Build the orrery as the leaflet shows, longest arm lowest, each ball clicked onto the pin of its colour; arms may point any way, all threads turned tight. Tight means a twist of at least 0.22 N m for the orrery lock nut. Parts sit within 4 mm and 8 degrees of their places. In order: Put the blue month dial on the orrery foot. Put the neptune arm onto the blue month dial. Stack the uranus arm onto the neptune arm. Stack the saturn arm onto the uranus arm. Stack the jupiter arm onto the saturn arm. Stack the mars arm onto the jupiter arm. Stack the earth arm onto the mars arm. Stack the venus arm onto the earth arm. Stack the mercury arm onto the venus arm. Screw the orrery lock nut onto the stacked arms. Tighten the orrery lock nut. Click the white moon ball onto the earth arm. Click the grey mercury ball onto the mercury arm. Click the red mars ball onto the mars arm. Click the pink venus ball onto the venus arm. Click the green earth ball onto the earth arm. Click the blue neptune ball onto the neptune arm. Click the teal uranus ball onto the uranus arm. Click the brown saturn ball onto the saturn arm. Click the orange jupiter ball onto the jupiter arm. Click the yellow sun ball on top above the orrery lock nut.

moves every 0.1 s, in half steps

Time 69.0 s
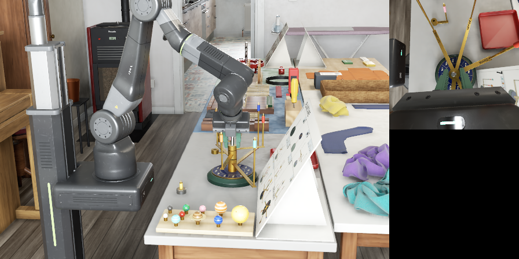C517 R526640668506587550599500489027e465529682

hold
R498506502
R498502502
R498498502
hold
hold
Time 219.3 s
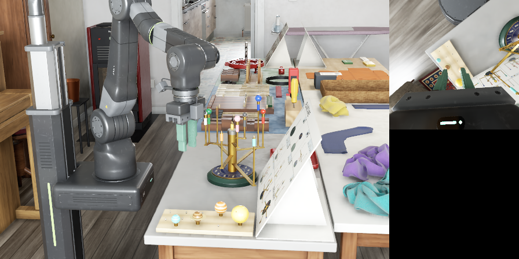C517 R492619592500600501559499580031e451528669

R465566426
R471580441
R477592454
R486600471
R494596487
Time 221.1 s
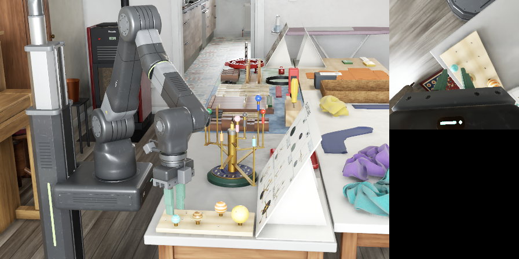C517 R484654576500600500560500580031e460540647

R499526504
R500532502
R498528502
R498516502
hold
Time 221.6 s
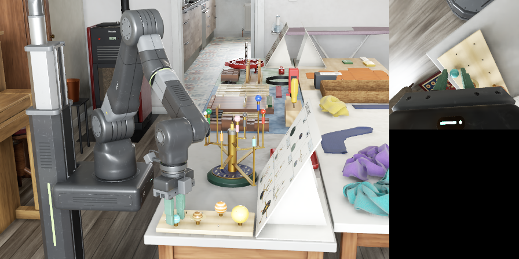C517 R484661577500600500560500580031e462543644

hold
R500498502500500500468
hold
hold
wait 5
R500488502
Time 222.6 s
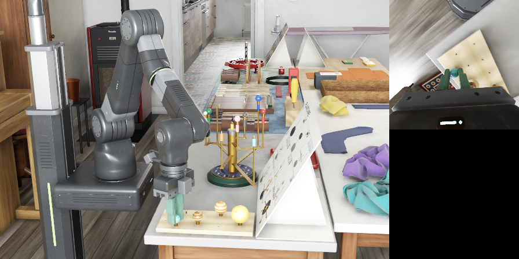C517 R484661577500600500559500580020e462543644

R500476502
R500462502
R501448504
R512424512
R527408523
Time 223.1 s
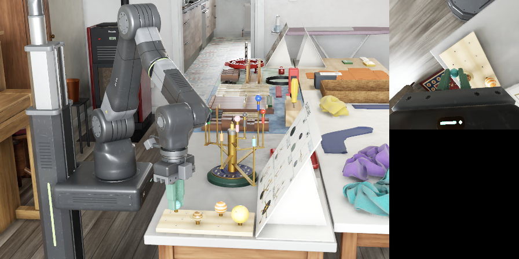C517 R486649578500600500560500580020e459538650

R543410535
R557420546
R568432554
R574440558
R575444561
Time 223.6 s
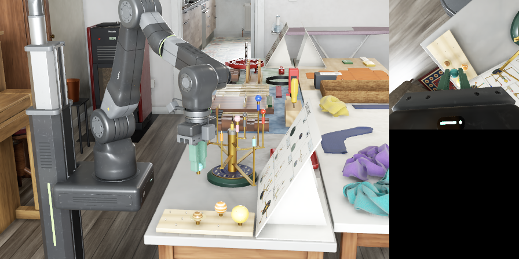C517 R502628590500600500560500580020e459532663

R575446561
R575446561
R575446561
R575446561
R575448561
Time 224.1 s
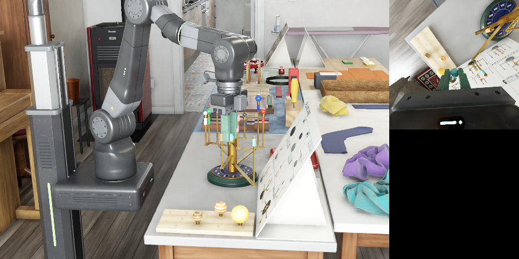C517 R521615604500600500560500580020e463531672

R577456561
R574468558
R550496540
R523520520
R507520507
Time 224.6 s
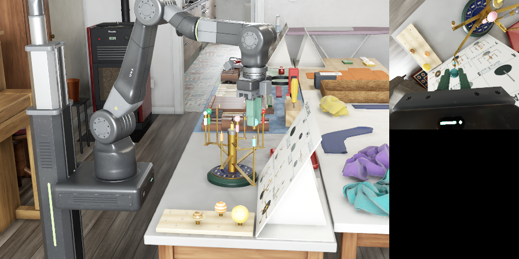C517 R539609618500600500560500580020e469532676

R499506504
hold
hold
hold
hold
R496508501
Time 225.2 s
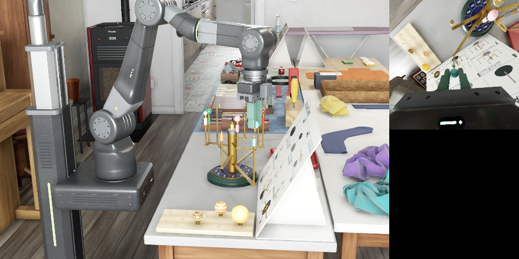C517 R539611618500600500559500580020e470532676

R495516503
R495514503
R498508502
R498506502
R498506502
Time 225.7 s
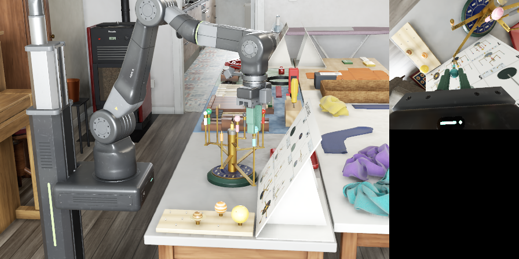C517 R539614618500600500560500580020e470533676

hold
R498500502
hold
hold
R498504502
R498510502
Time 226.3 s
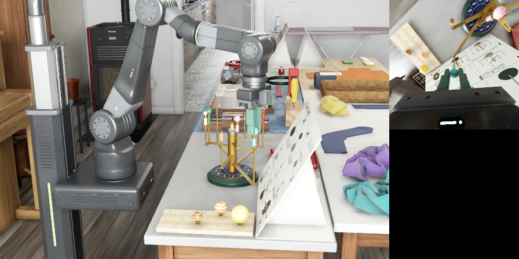C517 R539615618500600500559500580020e470533675

R498514502
R498518502
R498518502
R497514504
R497504504
